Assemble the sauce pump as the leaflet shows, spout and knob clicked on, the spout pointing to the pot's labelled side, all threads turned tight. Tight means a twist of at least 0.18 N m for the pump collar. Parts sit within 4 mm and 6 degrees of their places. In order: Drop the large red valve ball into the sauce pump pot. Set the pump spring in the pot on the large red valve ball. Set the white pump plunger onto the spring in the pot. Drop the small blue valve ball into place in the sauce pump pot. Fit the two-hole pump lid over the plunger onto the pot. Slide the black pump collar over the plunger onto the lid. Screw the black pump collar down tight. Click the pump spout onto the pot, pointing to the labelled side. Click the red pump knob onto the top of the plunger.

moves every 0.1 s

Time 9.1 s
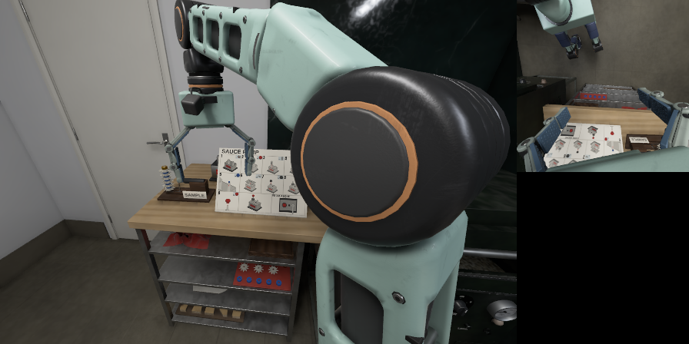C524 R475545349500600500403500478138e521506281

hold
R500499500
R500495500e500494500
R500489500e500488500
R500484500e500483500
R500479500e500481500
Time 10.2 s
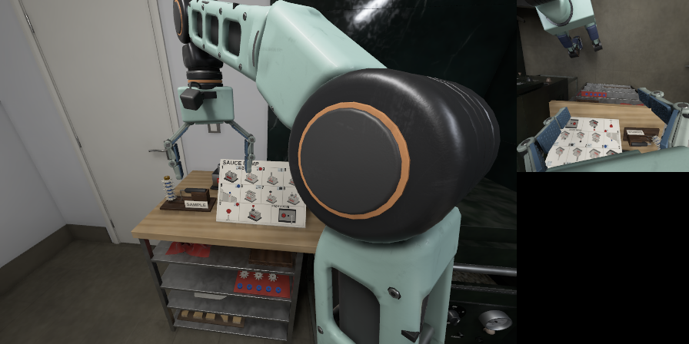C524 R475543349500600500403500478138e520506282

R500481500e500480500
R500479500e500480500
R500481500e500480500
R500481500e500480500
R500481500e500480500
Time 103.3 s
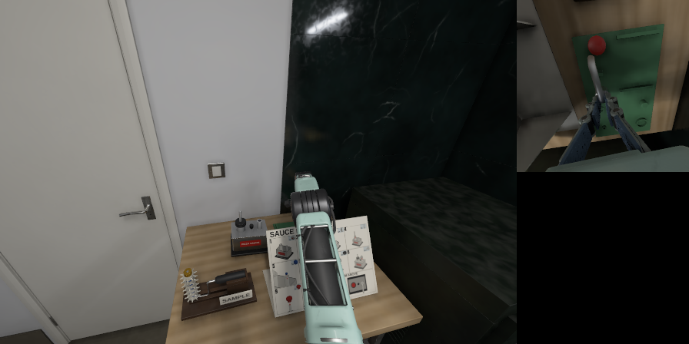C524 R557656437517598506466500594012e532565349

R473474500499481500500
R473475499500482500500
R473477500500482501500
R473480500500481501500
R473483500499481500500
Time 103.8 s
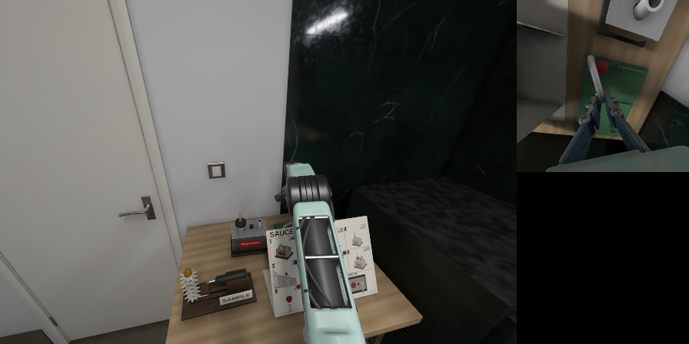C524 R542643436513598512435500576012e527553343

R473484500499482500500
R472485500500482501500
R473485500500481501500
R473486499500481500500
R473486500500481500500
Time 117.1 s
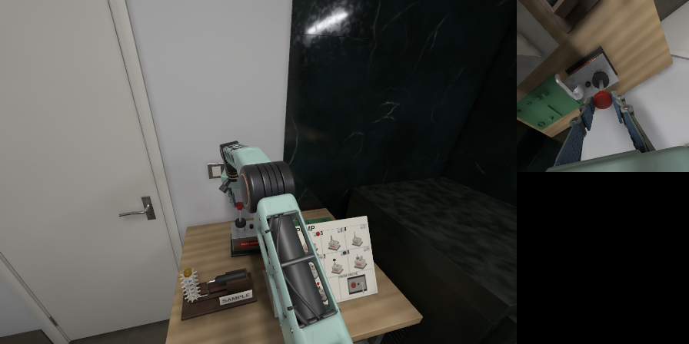C524 R477619432504597525401500517038e504541332

R500512499
R500511500
R500508500
hold
hold
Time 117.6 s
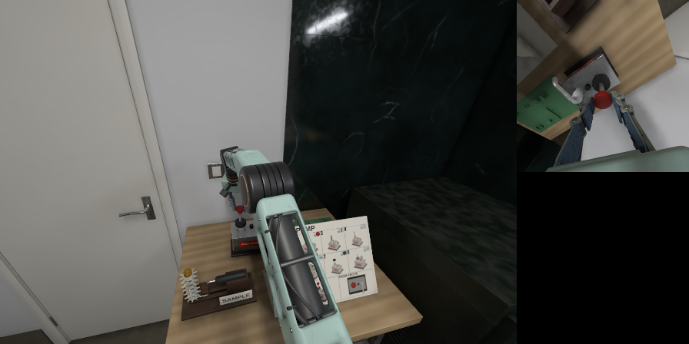C524 R477623432504597525401500517038e503542333

hold
R500503500
R500506500
R500509500
R500510500
R500514499
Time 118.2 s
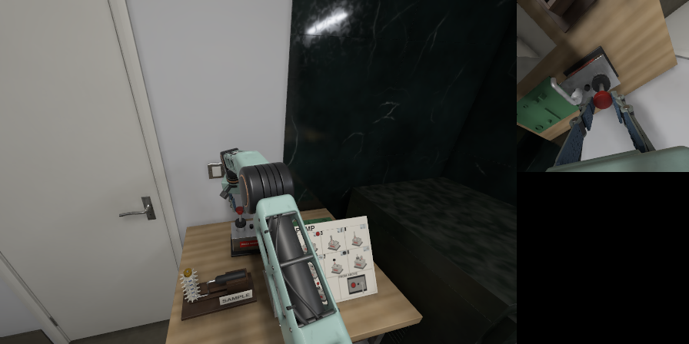C524 R477625432504596526401500517038e503542333

R500518499
R499520499
R499523499
hold
hold
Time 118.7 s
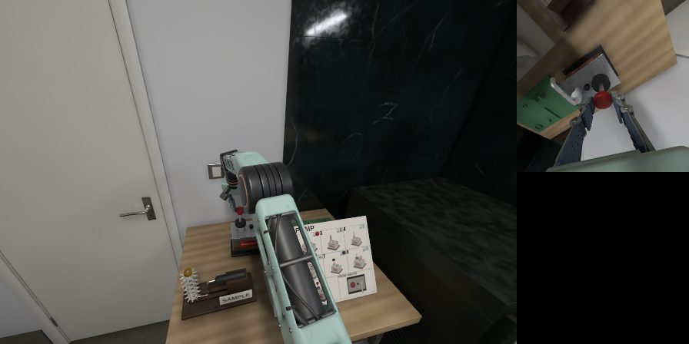C524 R477625433504596528401499517038e503542334

hold
R500517499498500500500
R500511500
R500508500499500500500
R499505500
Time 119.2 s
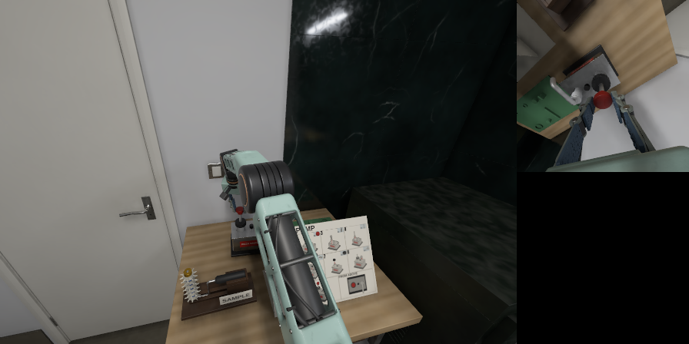C524 R477625432504596528401500517038e503541332

R499503500
R499502500500500500500
hold
R500501500500500500518
hold
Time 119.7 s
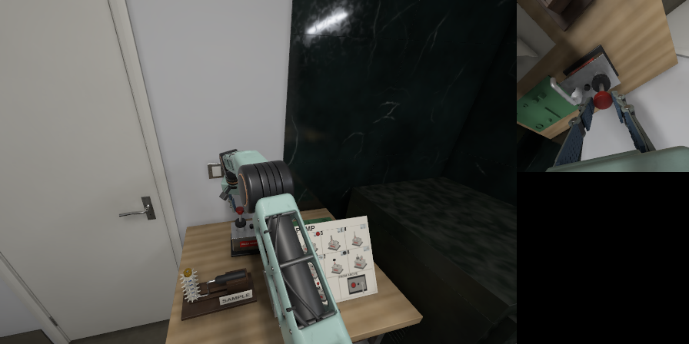C524 R477626432505596528401500517045e503541332

hold
R500500500
R500499500
R500493500
R500485499500500500540
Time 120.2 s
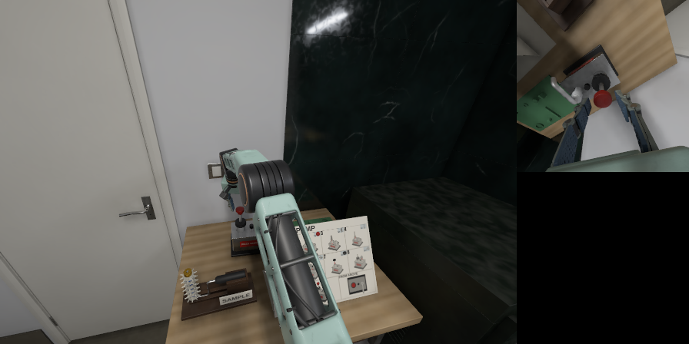C524 R477624432505596528401500517056e503541331

R502474493500500500540
R504465486500500500540
R506462479500500500540
R507467475500500500540
R505476480500500500540
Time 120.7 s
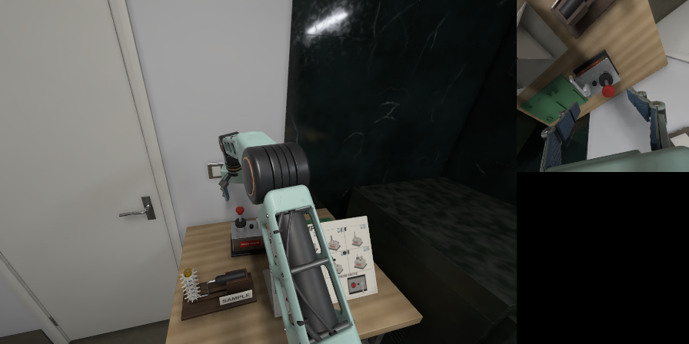C524 R480606422504596529401499517111e506529322

R504484487499500500534
R502494495
hold
hold
R500500500
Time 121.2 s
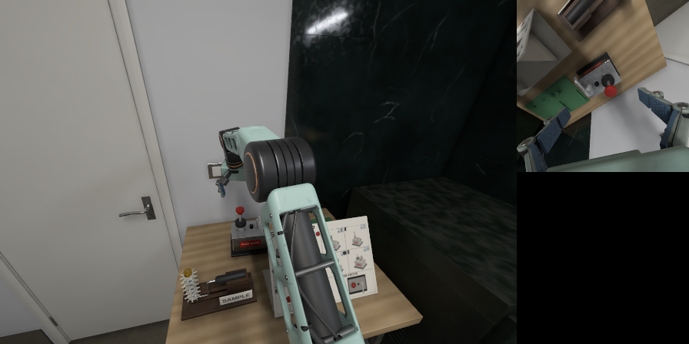C524 R481603420504596528401500517138e507526319

hold
hold
hold
hold
hold
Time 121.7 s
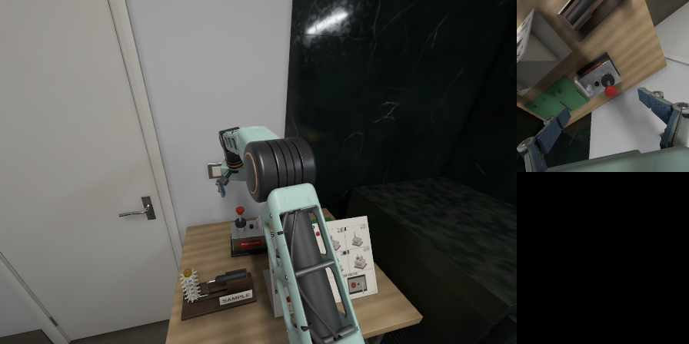C524 R481603420504596528401500517138e507526319

hold
hold
hold
hold
hold
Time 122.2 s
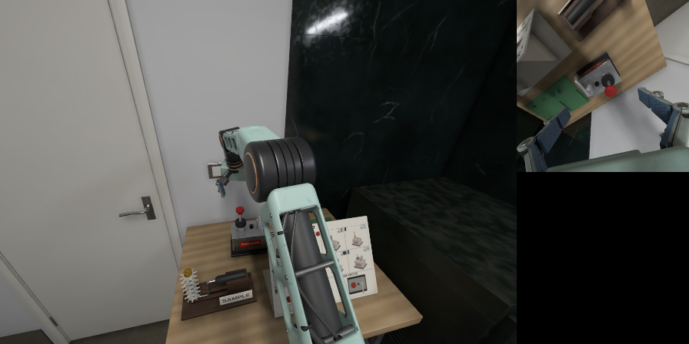C524 R481603420504596528401500517138e507526319

done
